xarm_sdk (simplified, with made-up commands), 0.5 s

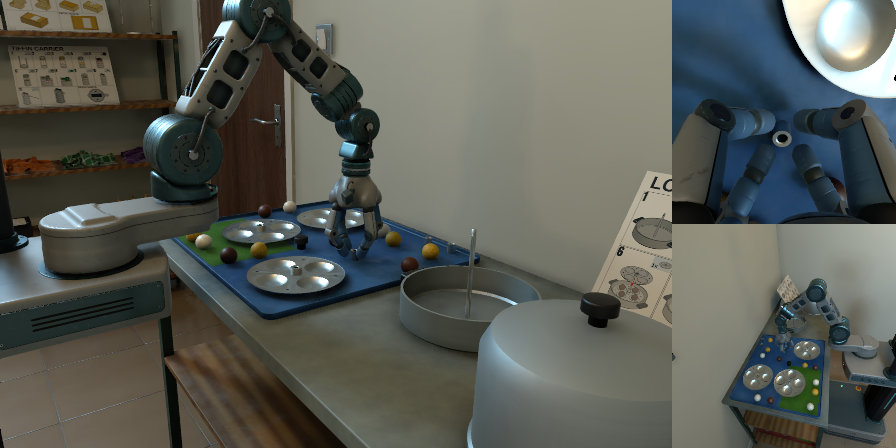R 576 -7 853, -1 0 -100, 1 100 0, 31, tips 0 -25 157, 25 0 157, 0 25 157, -25 0 157. Base. Camera -79 -905 1243, 54 79 -29, 83 -56 1
arm.set_servo_cartesian([575.8, -6.5, 852.9, 179.8, -0.5, 179.6])
arm.set_gripper_position(162)
arm.move_thumb(0.0, -24.7, 157.1)
arm.move_index(24.8, 0.0, 157.4)
arm.move_middle(0.0, 24.9, 157.4)
arm.move_ring(-25.4, 0.0, 157.5)
base.move(0.0, 0.0, 0.0)

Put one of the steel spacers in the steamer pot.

arm.set_servo_cartesian([575.9, -6.3, 840.1, 179.8, -0.4, 179.6])
arm.move_thumb(0.0, -24.8, 156.9)
arm.move_index(25.5, 0.0, 157.0)
arm.move_middle(0.0, 25.5, 157.0)
arm.move_ring(-25.5, 0.0, 157.3)
